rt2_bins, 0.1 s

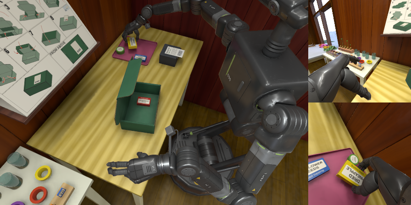R 493 -617 67, 4 -8 -100, 99 11 3, 53, tips 15 12 125, 24 80 125, 7 79 125, -10 43 56, -22 42 51. L 524 249 202, 54 -43 -72, -82 -44 -35, 96, tips 15 12 123, 24 -106 124, 6 -106 126, -10 -40 66, -21 -39 59. Base. Camera 469 470 852, -8 -58 -81, -100 9 4

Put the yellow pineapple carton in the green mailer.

0 123 144 132 128 128 126 155 128 128 128 128 128 128 128 128 128 128 128 128 128 128 128 128 128 128 128 128 128 0 128 128 128 128 128 128 128 128 128 128 128 128 128 128 128 128 128 128
